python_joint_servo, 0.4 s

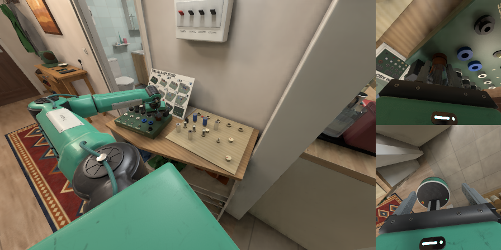R joints 84 39 -62 105 -88 115 -114, 550 -187 250, 0 0 -100, 0 -100 0, 110. L joints 92 109 -100 109 -114 74 70, 365 722 81, 17 34 -92, -90 43 -1, 38. Torso joints 607. Base. Head 52 40. Camera 105 67 568, 47 60 -64, 79 -62 0
right.servo_j([1.467, 0.672, -1.078, 1.835, -1.538, 2.005, -1.992])
right.gripper.move(0.110)
left.servo_j([1.608, 1.897, -1.740, 1.906, -1.996, 1.288, 1.214])
left.gripper.move(0.038)
torso.move(0.607)
base.move(0.000, 0.000, 0.000)
head.move(0.906, 0.697)

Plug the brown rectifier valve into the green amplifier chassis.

right.servo_j([1.469, 0.669, -1.079, 1.831, -1.538, 2.006, -1.993])
left.servo_j([1.603, 1.893, -1.744, 1.897, -1.988, 1.282, 1.209])
left.gripper.move(0.029)
torso.move(0.606)
